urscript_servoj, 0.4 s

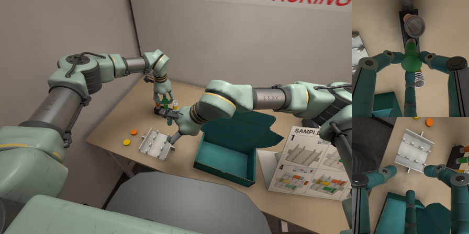R joints 86 20 -88 126 -132 80 -78, 385 76 241, 13 48 -87, 96 -27 0, 51, tips 0 -34 147, 29 17 146, -29 17 146. L joints 88 24 -104 65 -113 83 32, 642 183 139, 12 -2 -99, 96 25 11, 29, tips 0 24 146, 18 -10 145, -20 -12 146. Torso joints 434. Base. Camera 104 15 665, 63 12 -77, 19 -98 0
servoj([1.4958, 0.3492, -1.5275, 2.1951, -2.3039, 1.3992, -1.3697]) # right
rq_move(164) # right
set_thumb([0.000, -0.034, 0.147]) # right
set_index([0.029, 0.017, 0.146]) # right
set_middle([-0.029, 0.017, 0.146]) # right
servoj([1.5425, 0.4261, -1.8166, 1.1414, -1.9671, 1.4465, 0.5653]) # left
rq_move(203) # left
set_thumb([0.000, 0.024, 0.146]) # left
set_index([0.018, -0.010, 0.145]) # left
set_middle([-0.020, -0.012, 0.146]) # left
set_torso([0.434])
set_base([0.000, 0.000, 0.0000])

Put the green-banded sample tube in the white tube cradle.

servoj([1.4961, 0.3486, -1.5276, 2.1957, -2.3047, 1.3998, -1.3686]) # right
rq_move(163) # right
set_index([0.029, 0.017, 0.147]) # right
set_middle([-0.029, 0.017, 0.147]) # right
servoj([1.5745, 0.4927, -1.8110, 1.2958, -2.0240, 1.4160, 0.6786]) # left
rq_move(231) # left
set_thumb([0.000, 0.002, 0.135]) # left
set_index([-0.005, 0.003, 0.130]) # left
set_middle([0.006, 0.004, 0.129]) # left
